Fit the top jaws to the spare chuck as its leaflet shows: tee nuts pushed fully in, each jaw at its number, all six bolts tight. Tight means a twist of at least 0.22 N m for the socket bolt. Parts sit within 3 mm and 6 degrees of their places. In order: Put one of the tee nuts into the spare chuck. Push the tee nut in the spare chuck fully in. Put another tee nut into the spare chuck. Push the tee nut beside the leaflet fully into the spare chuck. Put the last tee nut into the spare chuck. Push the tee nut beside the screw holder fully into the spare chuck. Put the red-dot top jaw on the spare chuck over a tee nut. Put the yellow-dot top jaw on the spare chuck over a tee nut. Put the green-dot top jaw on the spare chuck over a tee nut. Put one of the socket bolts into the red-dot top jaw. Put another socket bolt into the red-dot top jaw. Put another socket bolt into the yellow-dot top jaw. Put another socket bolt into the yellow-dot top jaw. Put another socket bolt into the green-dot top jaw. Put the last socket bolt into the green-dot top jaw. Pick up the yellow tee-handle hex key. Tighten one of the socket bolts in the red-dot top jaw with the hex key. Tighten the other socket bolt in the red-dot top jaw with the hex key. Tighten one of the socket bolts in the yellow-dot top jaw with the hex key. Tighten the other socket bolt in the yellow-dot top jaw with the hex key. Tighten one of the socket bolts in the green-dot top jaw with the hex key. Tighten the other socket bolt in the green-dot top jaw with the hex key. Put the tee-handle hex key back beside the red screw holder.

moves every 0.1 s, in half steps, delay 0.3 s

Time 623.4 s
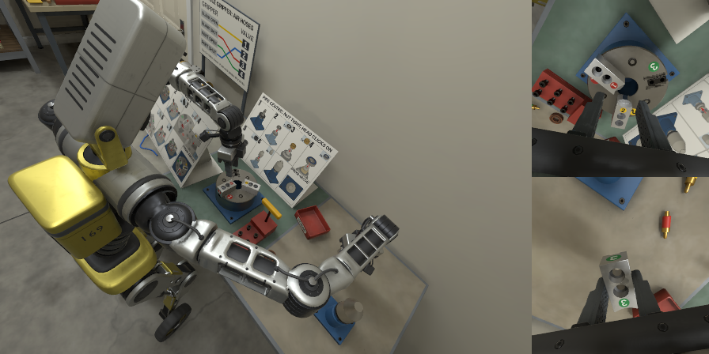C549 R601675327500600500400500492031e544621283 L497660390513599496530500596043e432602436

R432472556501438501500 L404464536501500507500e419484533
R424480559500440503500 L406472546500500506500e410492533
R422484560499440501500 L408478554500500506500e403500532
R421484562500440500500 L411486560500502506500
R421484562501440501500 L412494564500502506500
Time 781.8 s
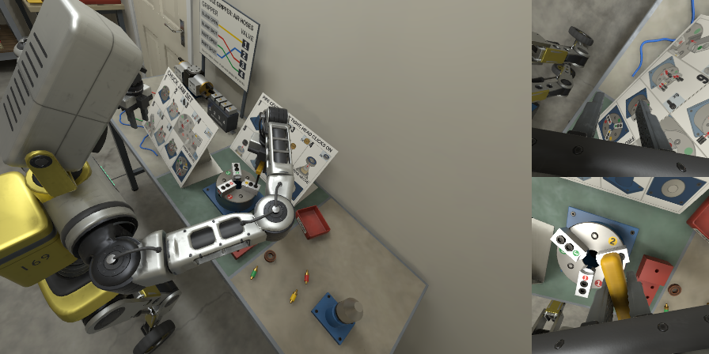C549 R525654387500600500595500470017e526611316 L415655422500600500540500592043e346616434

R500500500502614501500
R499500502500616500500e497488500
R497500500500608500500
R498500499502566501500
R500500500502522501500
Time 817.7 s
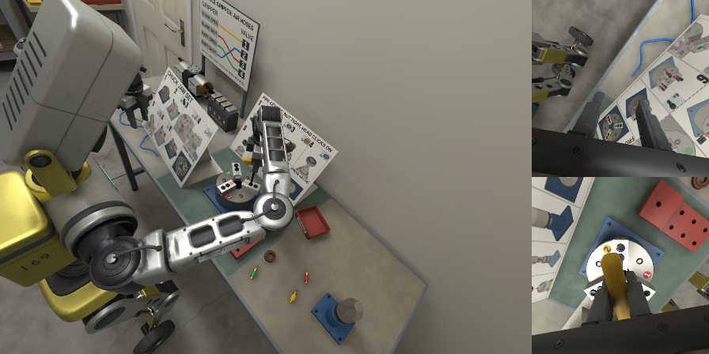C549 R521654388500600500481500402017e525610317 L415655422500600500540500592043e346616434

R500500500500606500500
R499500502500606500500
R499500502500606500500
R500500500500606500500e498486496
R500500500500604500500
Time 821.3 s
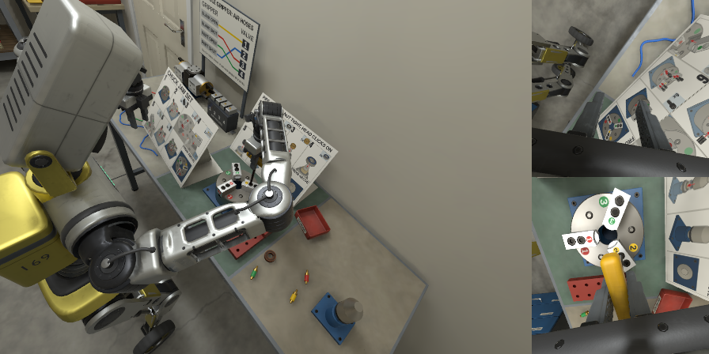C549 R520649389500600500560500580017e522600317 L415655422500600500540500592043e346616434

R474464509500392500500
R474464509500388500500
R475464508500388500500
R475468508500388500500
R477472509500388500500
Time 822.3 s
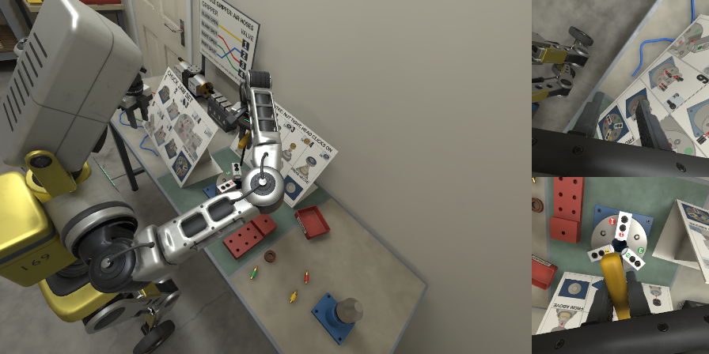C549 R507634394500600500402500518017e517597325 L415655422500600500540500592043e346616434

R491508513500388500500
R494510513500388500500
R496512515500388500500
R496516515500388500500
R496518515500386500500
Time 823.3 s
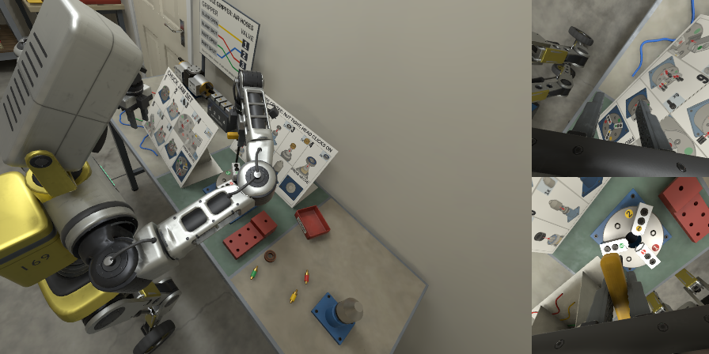C549 R504640402500600500550500413017e514604333 L415655422500600500540500592043e346616434

R501536527500414500500
R506536524498448499500
R507534519
R504520511501498498500
hold
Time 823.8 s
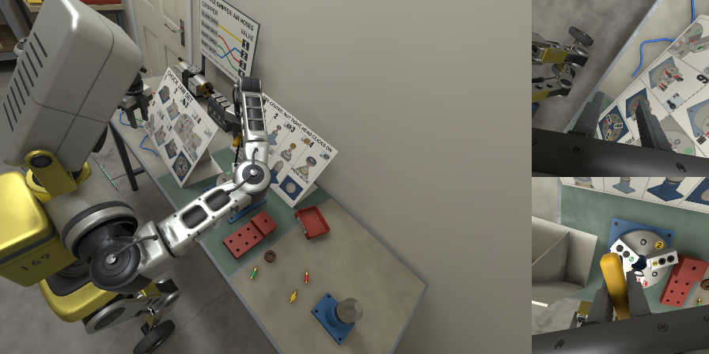C549 R504649408500600499595500469017e512609338 L415655422500600500540500592043e346616434

hold
hold
hold
R500504500500498503500
R500508500
R500510500
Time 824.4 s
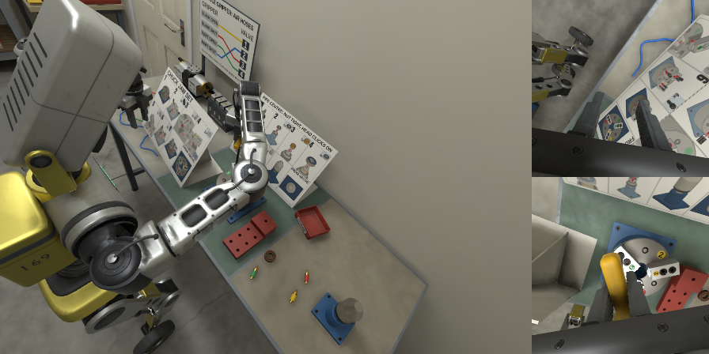C549 R505651409500600500595500469017e511611339 L415655422500600500540500592043e346616434

R500508500
hold
hold
R500500500
hold
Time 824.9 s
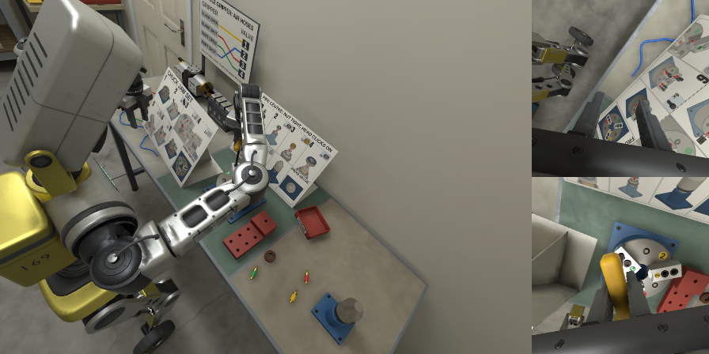C549 R505653409499600500595501470017e512612339 L415655422500600500540500592043e346616434

R500500500500508500500
R500500500500548500500
R500500500500592500500
R499498502500612500500
R499498502500616500500
R498498499502616501500
R498498499502616501500
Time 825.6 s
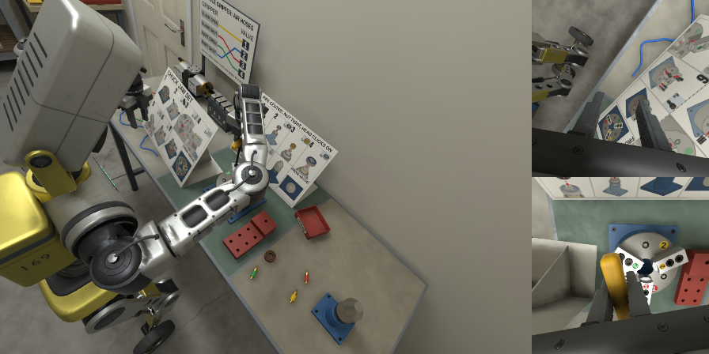C549 R505653409500600500571500430017e512612339 L415655422500600500540500592043e346616434

R500498500500616500500e497486500
R500500500500616500500
R500500500500616500500
R500498500500616500500
R500498500500616500500
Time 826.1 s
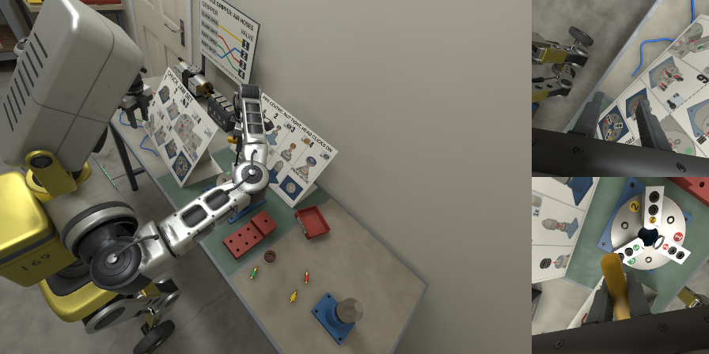C549 R505653409500600500458500409017e512610338 L415655422500600500540500592043e346616434

R500498500500616500500
R500500500500616500500
R500500500500616500500
R498500499500616500500
R500500497500616500500
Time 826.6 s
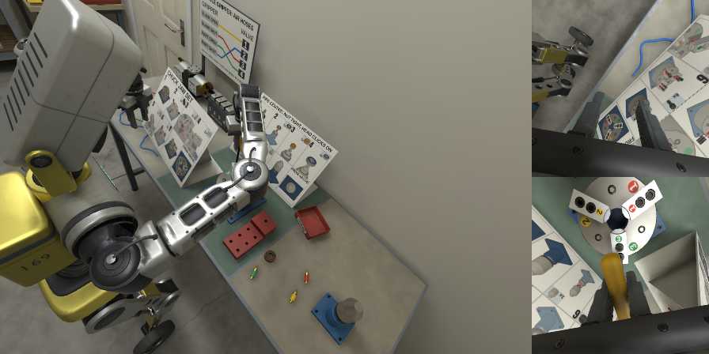C549 R505653409500600500400500498017e511608338 L415655422500600500540500592043e346616434

R500498497500616500500
R500498500498616499500
R500500500498616499500
R500500500500616500500
R500500500500616500500
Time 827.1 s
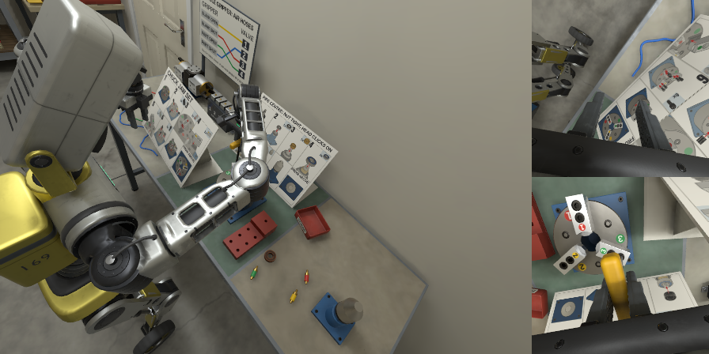C549 R505653409500600500454500589017e511607338 L415655422500600500540500592043e346616434

R500500500500616500500
R498500499500616500500
R498498499500606500500
R500490500
R500484500499494502500
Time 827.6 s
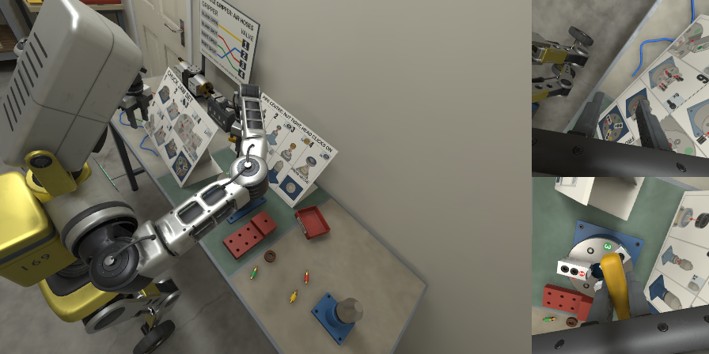C549 R505653409500600500559500581017e511605337 L415655422500600500540500592043e346616434

R498486499499440502500
R500496500500404500500
R502502501500390500500
R500500500500388500500
R500500500501386498500
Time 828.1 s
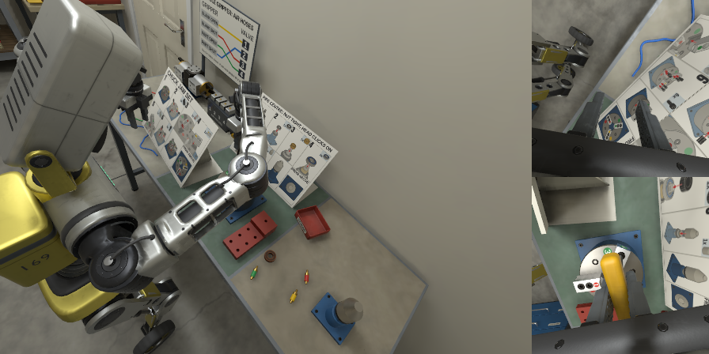C549 R505651409500600499554501584017e510605338 L415655422500600500540500592043e346616434

R501500498501386498500
R501500498500386500500
R500500500499386502500
R500500500500388500500
R500500500500388500500
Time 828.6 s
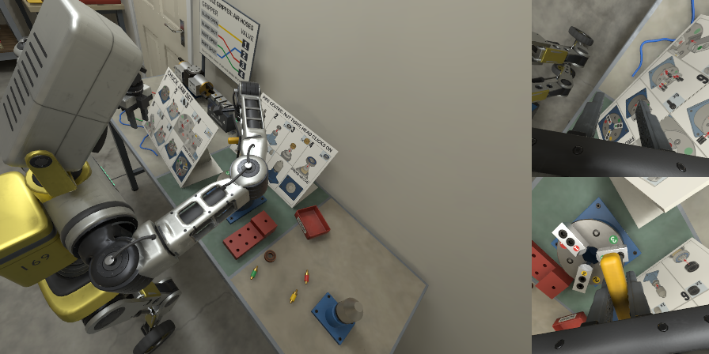C549 R505651409501600500450500587017e511607338 L415655422500600500540500592043e346616434

R500498500500386500500
R499498502500386500500
R500500500500386500500
R500502500500386500500
R500500500500386500500
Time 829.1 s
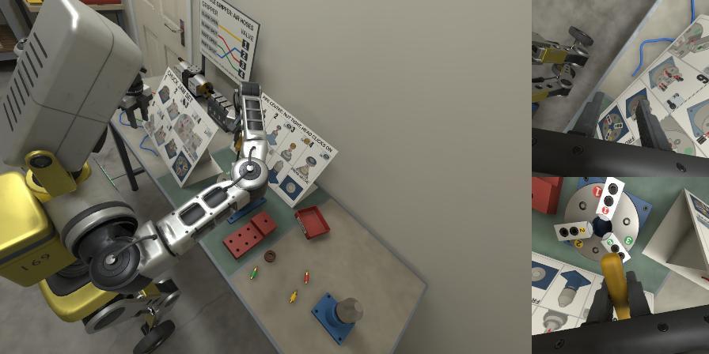C549 R505651409500600500401500486017e511608338 L415655422500600500540500592043e346616434

R500498500500386500500
R500500500500386500500
R500500500500388500500
R499500502500388500500
R500500500500386500500
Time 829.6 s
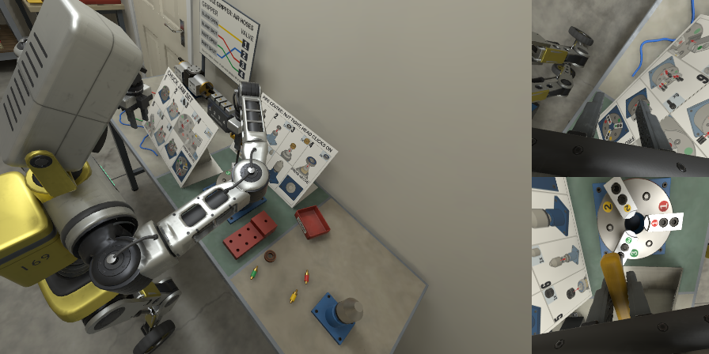C549 R505651409500600501467501405017e512610338 L415655422500600500540500592043e346616434

R500500500498386499500
R500500500498386499500
R497500500500386500500
R500500500500394500500
R501502498500434500500
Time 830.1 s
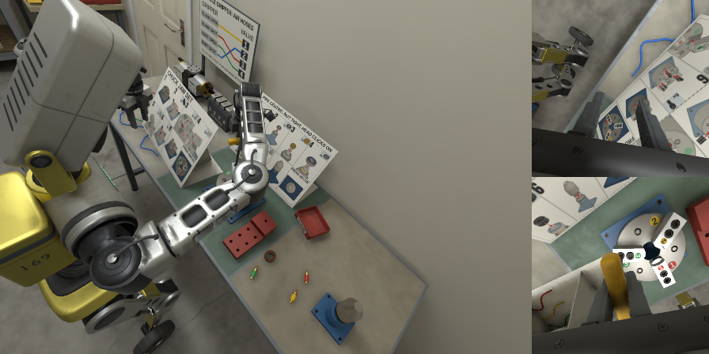C549 R505651409500600500560500420017e511611339 L415655422500600500540500592043e346616434

R500504500
R500506500
R500508500500500500500
R500506500
hold
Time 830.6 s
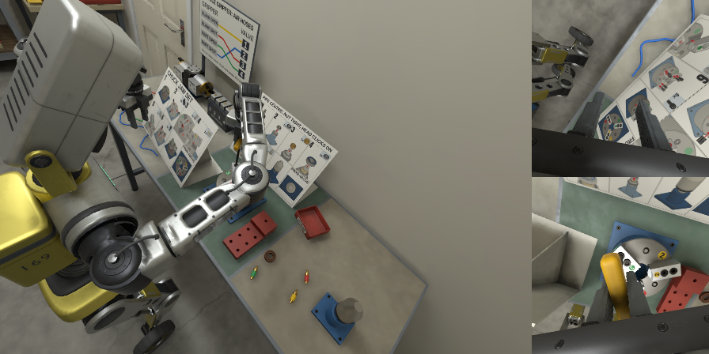C549 R505652409500600500595500470017e512612339 L415655422500600500540500592043e346616434

hold
R500500500500550500500
R500500500500598500500
R500500500500614500500
R500500500500616500500
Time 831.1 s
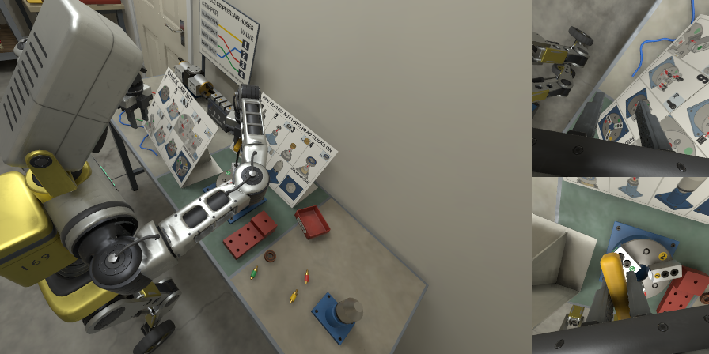C549 R505653409500600500590500456017e512612339 L415655422500600500540500592043e346616434

R500500500502616501500
R500500500502616501500e501492498
R500500500502616501500
R499500502500616500500
R499500502500616500500
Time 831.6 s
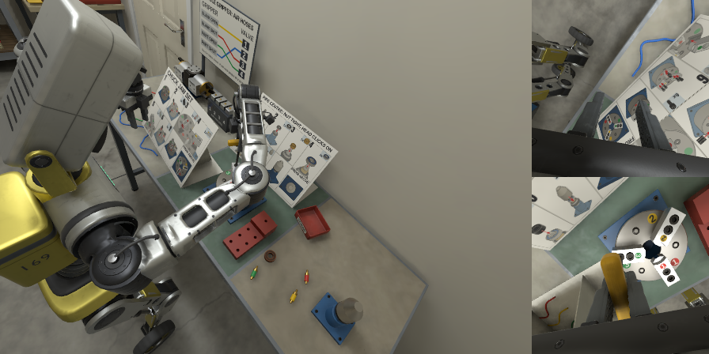C549 R505653409500600500501500400017e512611338 L415655422500600500540500592043e346616434

R500500500500616500500
R500500500502616501500
R500500500502616501500
R500500500500616500500
R500500500500616500500
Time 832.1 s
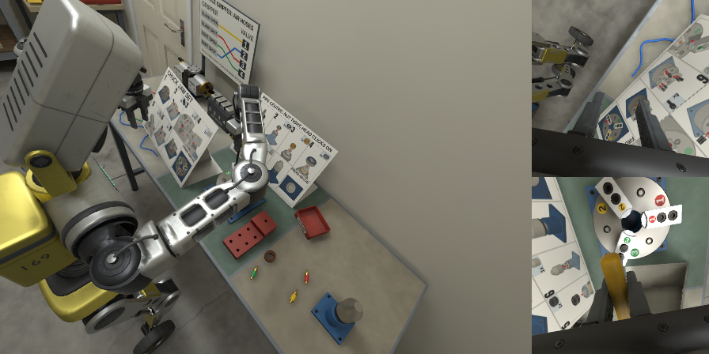C549 R505653409500600500416500445017e512610338 L415655422500600500540500592043e346616434

R500500500500616500500
R500500500500616500500
R500500500500616500500e497488500
R500500500500616500500
R498500499498616499500
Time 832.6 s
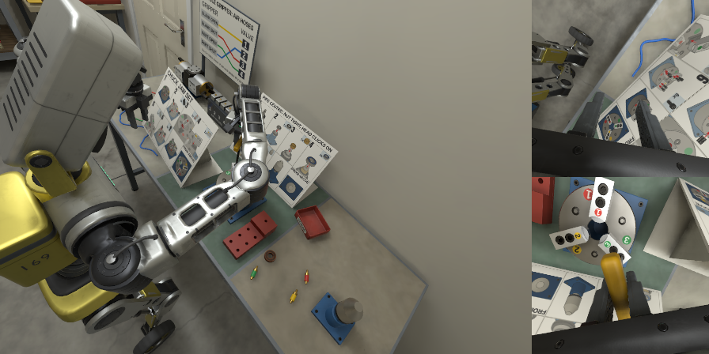C549 R505653409500600500414500551017e512609338 L415655422500600500540500592043e346616434

R498500499498616499500
R500500500500616500500
R500500500500616500500
R500500500500616500500
R500498500500606500500
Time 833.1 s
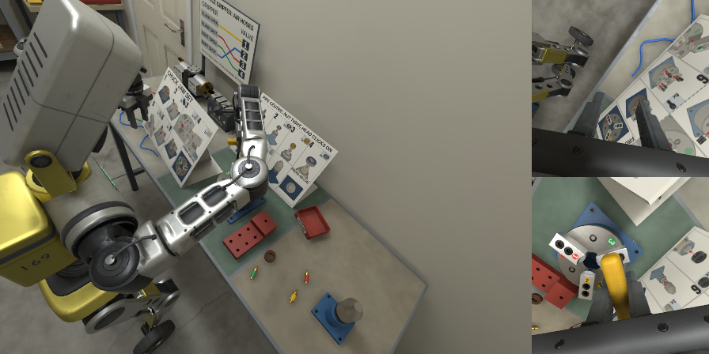C549 R505654409500600500519500598017e511606338 L415655422500600500540500592043e346616434

R500490500
R500484500499494502500
R498488499500438500500
R498496499500402500500
R503500500500390500500
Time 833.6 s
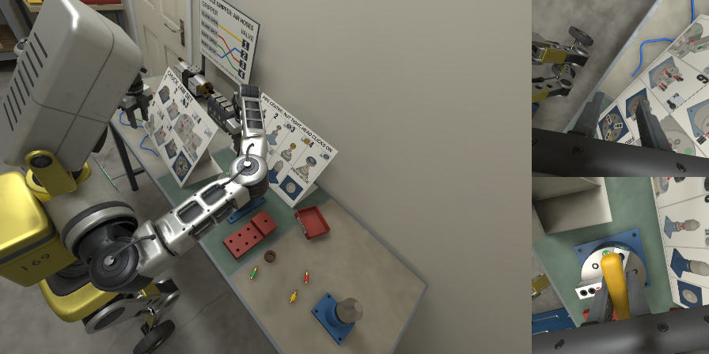C549 R505652409500600500576500565017e510605338 L415655422500600500540500592043e346616434

R502500501500388500500
R500500500500388500500
R500500500500386500500
R500500500500386500500
R500500500500388500500
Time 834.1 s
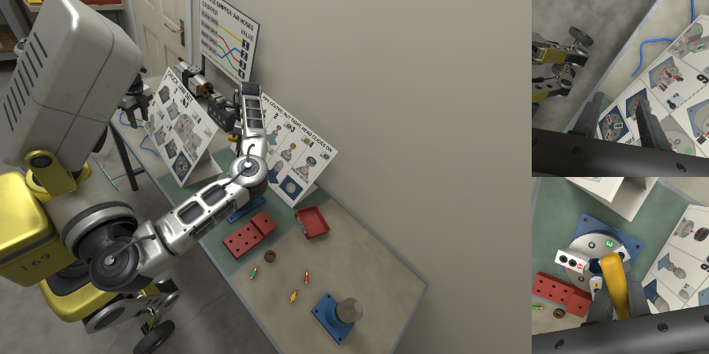C549 R505651409500600499492501600017e510606338 L415655422500600500540500592043e346616434

R500500500500388500500
R500500500500386500500
R500500500500386500500
R500500500500386500500
R500500500500386500500
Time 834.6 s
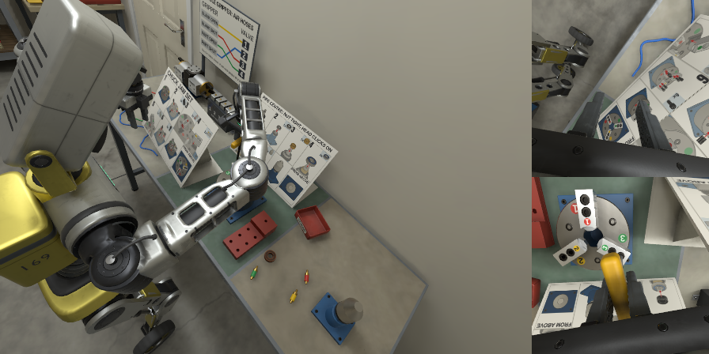C549 R505652409500600500408500539017e511608338 L415655422500600500540500592043e346616434

R500498500500386500500
R500498500500386500500
R500500500500386500500
R500500500500386500500
R500500500500388500500
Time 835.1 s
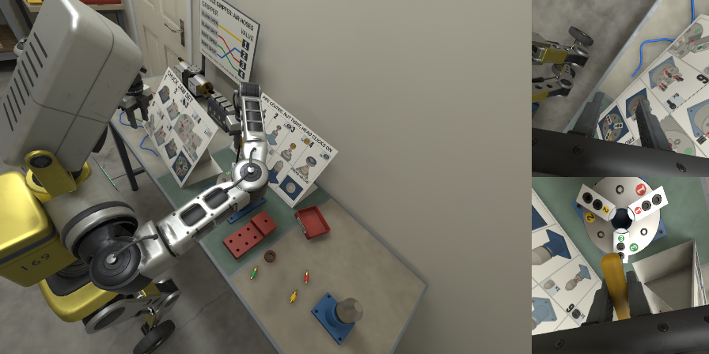C549 R505651409500600500430501428017e511610338 L415655422500600500540500592043e346616434

R500500500500388500500
R500500500500386500500
R500500500498386499500
R500500500498386499500
R497500500500386500500
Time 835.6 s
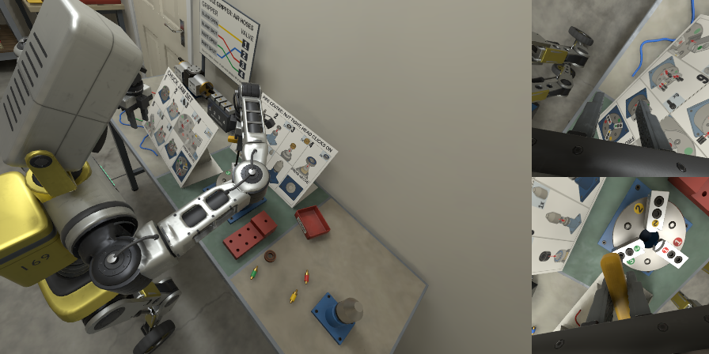C549 R505652409500600501521501402017e512611338 L415655422500600500540500592043e346616434

R497500500500394500500
R500502500500434500500
R500504500
R500508500
R500508500500500500500
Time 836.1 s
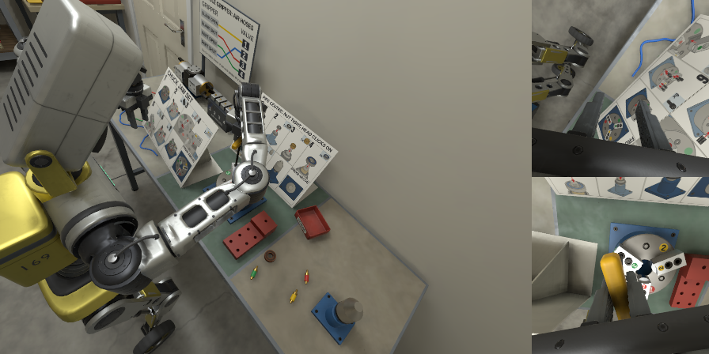C549 R505652409500600500594500466017e512612339 L415655422500600500540500592043e346616434

R500506500
hold
hold
hold
R500500500500550500500
